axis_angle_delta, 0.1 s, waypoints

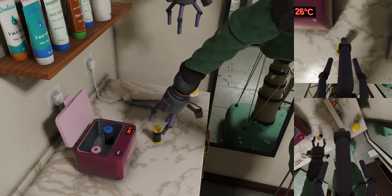R 596 -280 364, 0 0 -100, 0 -100 0, 102. L 617 -70 86, 37 0 -93, 46 -87 18, 65. Camera 489 608 677, 21 -79 -57, -97 -26 0

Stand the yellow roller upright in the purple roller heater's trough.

right position: 0.0 0.1 0.0; rotation: -0.78 -0.63 -0.02 0.1
left position: 0.9 0.1 -1.8; rotation: -0.29 -0.90 0.34 0.1
